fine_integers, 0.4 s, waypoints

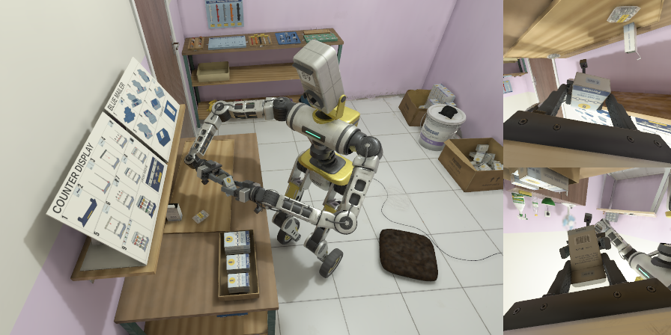R 451 -195 199, -11 99 1, -93 -10 -36, 51. L 453 -163 182, 18 -96 -22, 93 10 36, 72. Base. Camera 965 527 1104, -49 -53 -69, -70 71 -4
45068,-19533,19885,-14165,8605,10251,5142,45325,-16325,18169,14206,11826,-7155,7235,0,0,0

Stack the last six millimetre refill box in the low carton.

45075,-19548,19874,-14180,8597,10223,4913,45325,-16327,18161,14205,11826,-7157,4835,-3,-1,-1
